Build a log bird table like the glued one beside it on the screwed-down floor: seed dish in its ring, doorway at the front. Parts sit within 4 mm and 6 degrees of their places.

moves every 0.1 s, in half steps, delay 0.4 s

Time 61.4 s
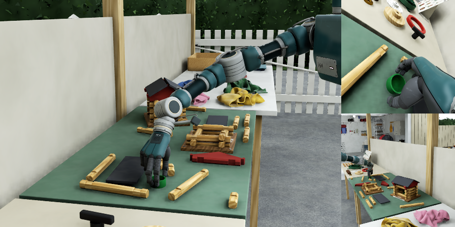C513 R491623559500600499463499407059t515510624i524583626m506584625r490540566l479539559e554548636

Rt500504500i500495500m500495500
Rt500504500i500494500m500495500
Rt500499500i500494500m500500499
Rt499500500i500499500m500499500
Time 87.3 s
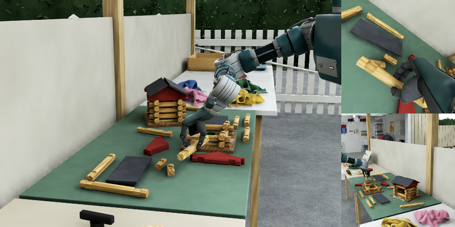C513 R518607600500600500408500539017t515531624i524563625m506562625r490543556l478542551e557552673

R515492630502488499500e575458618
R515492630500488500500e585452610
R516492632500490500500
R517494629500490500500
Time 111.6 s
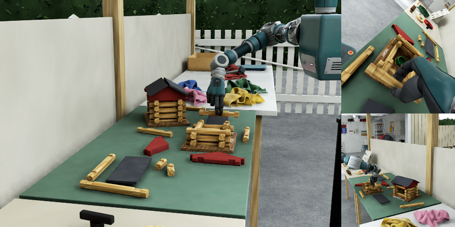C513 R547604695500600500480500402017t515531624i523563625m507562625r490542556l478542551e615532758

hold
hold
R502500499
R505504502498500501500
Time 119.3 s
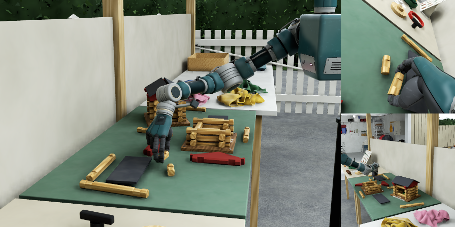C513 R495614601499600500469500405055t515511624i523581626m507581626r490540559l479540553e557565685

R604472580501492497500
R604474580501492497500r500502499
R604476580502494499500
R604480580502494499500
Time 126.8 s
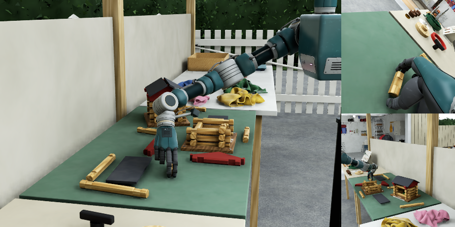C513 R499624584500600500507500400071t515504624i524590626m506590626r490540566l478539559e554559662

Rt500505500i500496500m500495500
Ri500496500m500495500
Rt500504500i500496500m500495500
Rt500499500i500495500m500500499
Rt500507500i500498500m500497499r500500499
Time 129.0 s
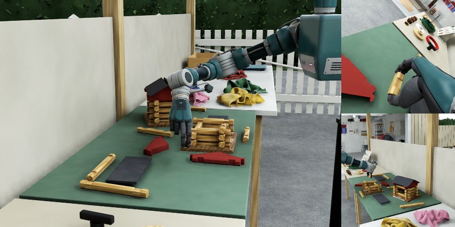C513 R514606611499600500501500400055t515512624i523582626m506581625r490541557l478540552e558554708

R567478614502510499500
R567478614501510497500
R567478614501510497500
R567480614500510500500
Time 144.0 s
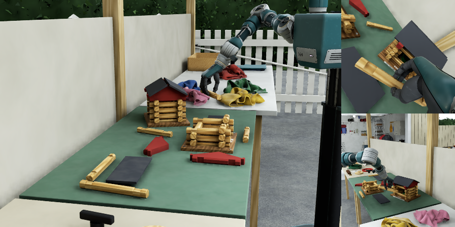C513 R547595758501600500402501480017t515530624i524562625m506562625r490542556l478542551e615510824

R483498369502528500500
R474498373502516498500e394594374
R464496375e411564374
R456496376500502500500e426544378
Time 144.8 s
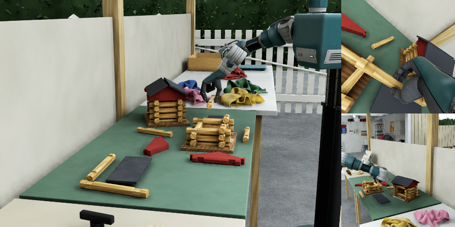C513 R540593707501600499402501519017t515530624i524562625m506562625r490542556l478542551e570554785

R458528398e482512404
R470538426
R484542460
R498534488
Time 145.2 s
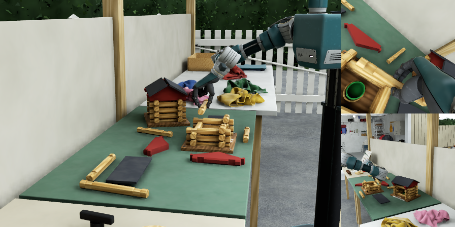C513 R530594682501600500402501519017t515530624i524562625m506562625r490542556l478542551e561558761

R502516498
hold
hold
hold
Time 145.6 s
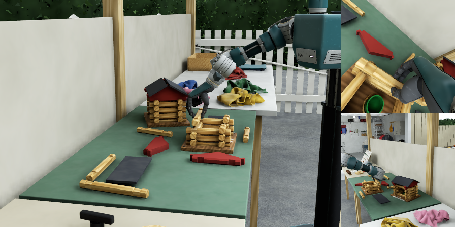C513 R526602672501600500402501519017t515530624i524562625m506562625r490542556l478542551e560561751

R502500498502502502500
R499504496
R499508494502504502500t503519494r500501499
R499510496502504502500
R502510498
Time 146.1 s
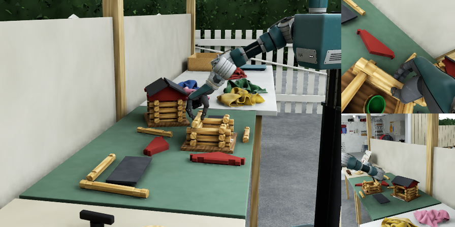C513 R526602672500600499402501519017t515530624i524562625m506562625r490542556l478542551e560561751

R502510500
R502510500
R502510500
R502508500
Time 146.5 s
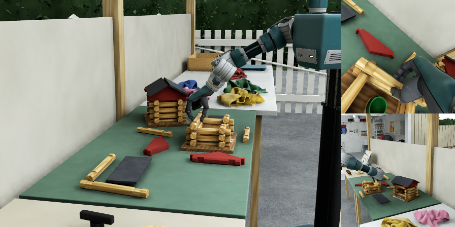C513 R525604671499600501402499522017t516530624i524562626m506562625r490543556l478542551e561562749

hold
hold
R504502497t502514496i499492498m500494498
R504500497t500504499i500498499m500498499
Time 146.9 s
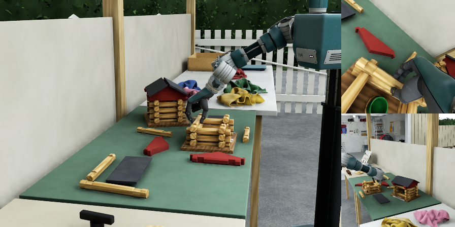C513 R525606671499600501402499522017t516530624i524562625m506562625r490543556l478542551e561563749

Rt500499500i500501500m500501500
Rt500499500i500501500m500501500
Rt500498500i500502500m500502500
R504498499t500498500i500502500m500502500
Rt500495500i500507500m500506500r500499502l500499501
R502494500t500496500i500505500m500505500r500498504l501498503
R502482500t500498500r500499503l501498506
R508468500r500499506l500499504
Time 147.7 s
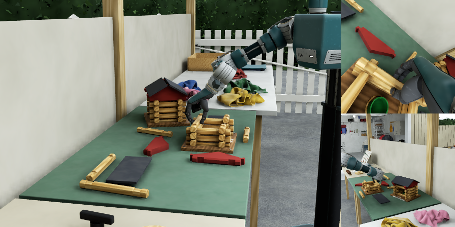C513 R525606671499600501402499522022t515527624i524564626m506564625r490543556l478542551e561563749

R540458509e494488511
R579458518r500499505l500500502e500496520
R609466528r500500502e509508525
R626476531500500498500r500500502l501500502e502496522
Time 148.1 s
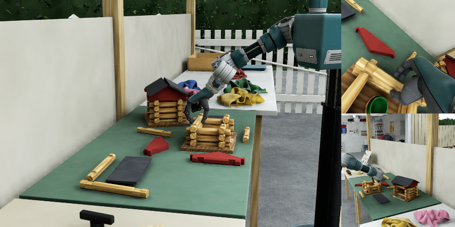C513 R525604671499600501402499522031t515524624i524569626m506570625r490541560l478540555e561562749

R632486532e474446515
R633494534500500498500e455406500
R629514536l500499501e462414481
R623536536501500496500e476444468
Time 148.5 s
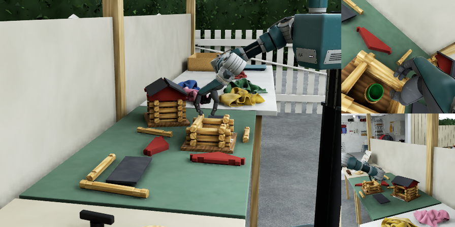C513 R541596675499600501402499522031t515524624i524569626m506570625r490540565l478540558e561561753

R599566528e486470458
R571586519e494490456
R539582511e501506471
R517560505e504514489
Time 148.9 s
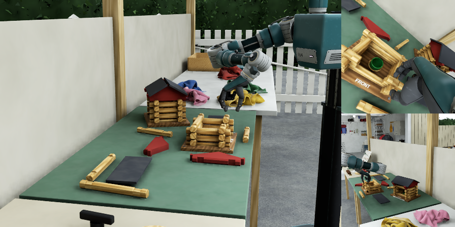C513 R567597683498600500402498521031t515524624i524569626m506570625r490540566l478539559e554547750

R506532501e502510500
R504512499
hold
hold
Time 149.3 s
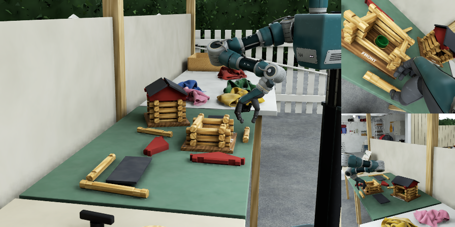C513 R579612686500600500402500521031t515524624i524569626m506570625r490540566l478539560e554547743

R500516502
R499534506500498500500
R499544506
R501540504
R502526500
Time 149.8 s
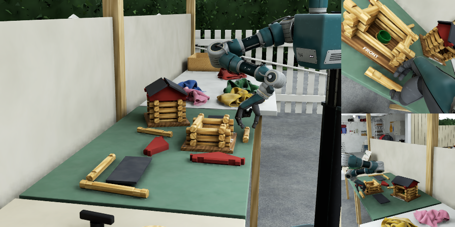C513 R579615686500600500402500521031t515524624i524569626m506570625r490540566l478539560e554548743

hold
hold
hold
Rt500505500i500494500m500495500
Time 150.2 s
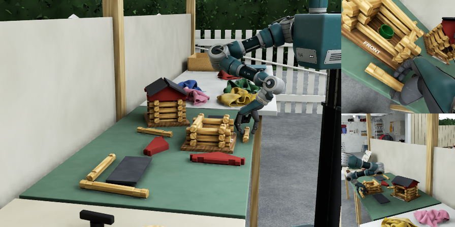C513 R578624688500600500402500520031t515524624i524569626m506570625r490540566l478539560e556552745

hold
Ri500494500m500495500
Rt500504500i500493500m500495500
R504500499i500493500m500495500
Rt500499500i500499499m500497500e498494498
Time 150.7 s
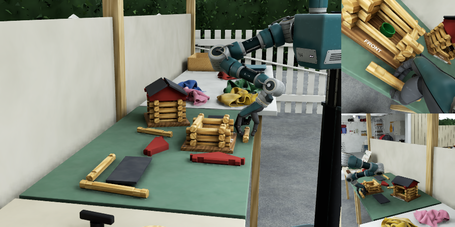C513 R578624687500600500402500520023t515527624i524565626m506566625r490540566l478539560e556552745

Rt500508498i499495498m500498498r500500499l501500499
Rt501516495i498492497m500495497r500500497l501501497
Rt502522493i498490497m499492496
Rr500500497l501500497
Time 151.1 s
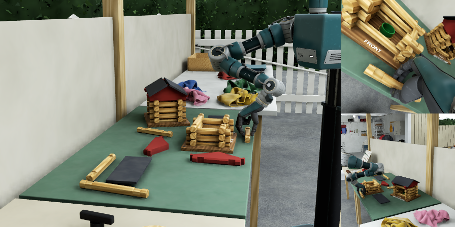C513 R578624688500600500402500520019t515527625i524561626m506562626r490540566l478539560e556552744

Ri498489496m499491496r500500497l501500498
Rl500500498
R502490500r500500497l500500498
R502472498
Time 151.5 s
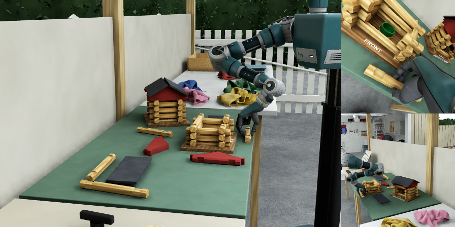C513 R579624688500600500402500520017t515530624i524561626m506562625r490540563l479540556e556551744

R502446498m500492497r500501497l500501498
R502418498e485458505
R492402489500498500500e482442501
R472400473500492500500r500501498l500501499e477414496
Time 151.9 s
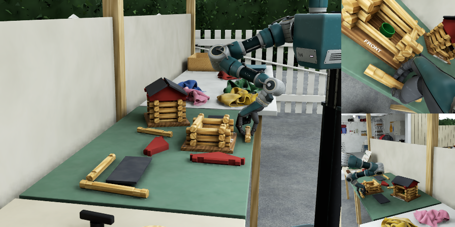C513 R578622688500600500402500520017t515529624i524561626m506562625r490540560l479539554e555550744

R453416456500474500500e480398502
R440442442498450500500e487402519
R435468439498432500500t503520494r499501499l500501499e496432544
R436482443498426500500
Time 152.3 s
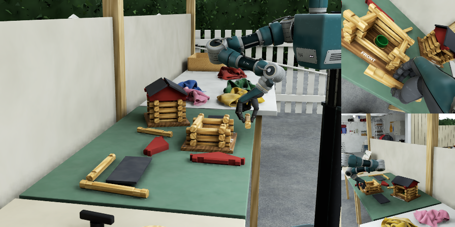C513 R576604686500600500402500518017t515529624i524561626m506562625r490541557l478541552e552539744

R441488448498424500500
R446492449498424502500
R446494449496426503500
R446496449496426501500e505468526
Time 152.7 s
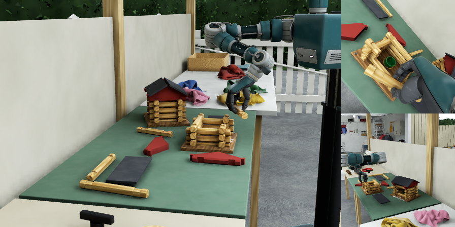C513 R564596674501600500403501477017t515530624i524561626m506562625r490542556l478542551e550524750

R444498450498426500500e503464504
R441498448498426500500e500456480
R443498448496432501500
R448498451496446501500
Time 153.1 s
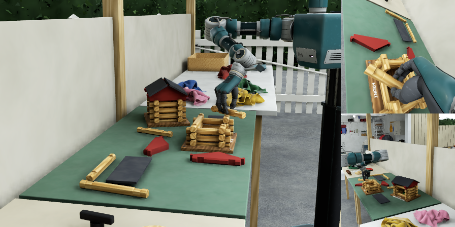C513 R552595664500600501427501431017t515530624i524561626m506562625r489542556l478542551e551517757

R453500458496458503500
R461506465497468505500
R475522478498482502500
R490528490
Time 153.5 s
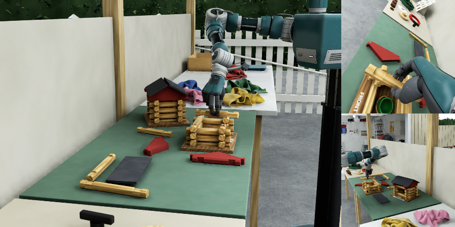C513 R541594654501600501466501406017t515530624i524561626m506562625r489542556l478542551e551508750

R500518498
hold
hold
hold
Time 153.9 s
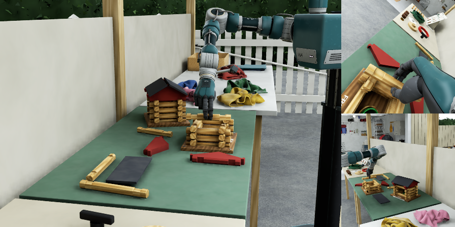C513 R535598649500600500480500402017t515530624i524561626m506562625r489542556l478542551e550512745

R504502499
R504504499502504502500
R506508501502506502500
R506510501504506501500
R504510501
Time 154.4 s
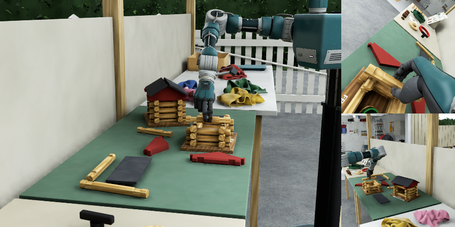C513 R535598649500600500480500402017t515530624i524561626m506562625r489542556l478542551e550512745

R502510500
R504512499
R504512499
R504510499
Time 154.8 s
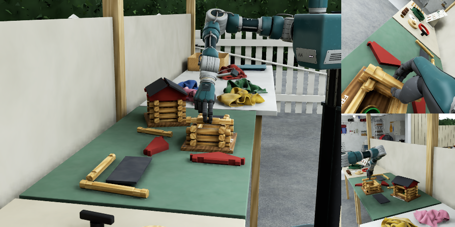C513 R535600649500600502477502403017t515530624i524561626m506562625r489542556l478542551e550511743

R504510499
R504510499
hold
hold
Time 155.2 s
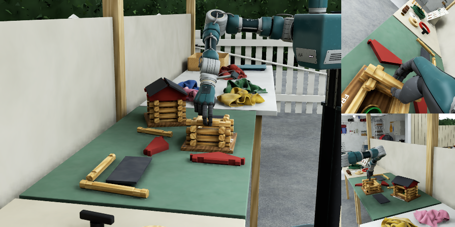C513 R535602649499600502477502403017t515530624i524561626m506562625r489542556l478542551e550513743

R504502499t502511497i499494498m500495498
R504500499t500501500i500499500m500499500
Rt500499500i500501500m500501500
R504500499t500499500i500502500m500502500
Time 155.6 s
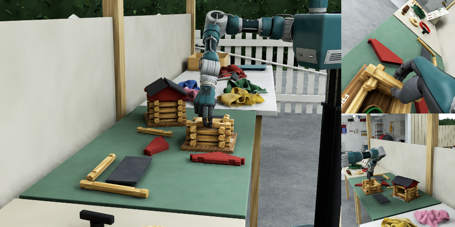C513 R535603649499600502477502403019t515528624i524561626m506562625r489542556l478542551e550514743

Rt500499500i500502500m500502500
Rt500498500i500503500m500503500
Rt500493500i500508500m500507500r500498502l500499501
R502494500t501495500r500498506l501498505
R502480498t501498500r500500505l501497505
R504464497r500500503l501499505
R504450497r500500502
R504446497r500500502l500500502
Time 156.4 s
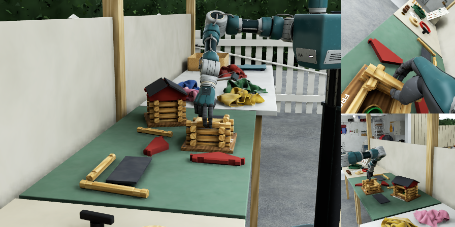C513 R535603649499600502477502403030t514523624i524568626m506569625r490541557l478541552e550513743

R502462500r500500502l500500502
Rr500500502
Rr500500502
R504500497r500500502
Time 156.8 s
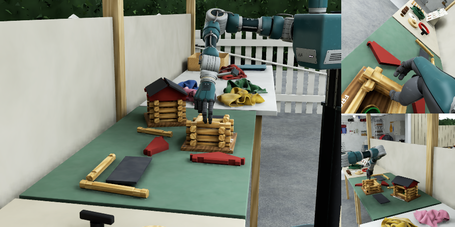C513 R535596649499600502477502403033t515523624i524571626m506571625r490541562l478540557e551509745

Rl501499501 B500501500
Rr500499501 B502504500
B506510500
B510517500
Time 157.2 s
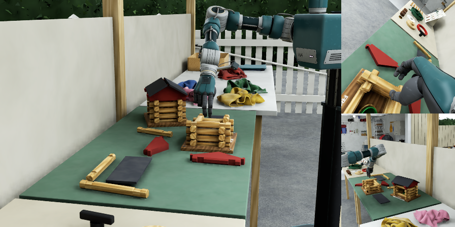C513 R535593649499600502477502403033t515523624i524571626m506571625r490541565l478540559e551508746

B515524500
B519531500
B523538500
B526544500
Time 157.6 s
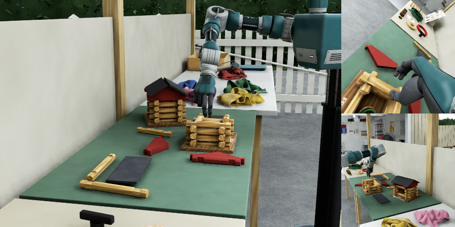C513 R535593646499600502477502403033t515523624i524571626m506571625r490540566l479539560e550508741

B529549500
B531553500
B533557500
B536560500
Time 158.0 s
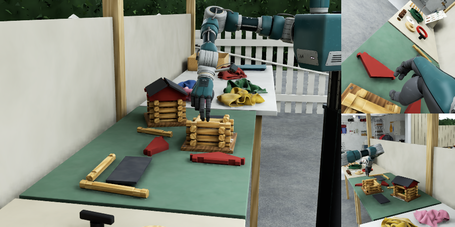C513 R531593629499600502477502403033t515523624i524571626m506571625r490540566l479539560e546508725

B538562500
B538564500
B538565500
B539566499
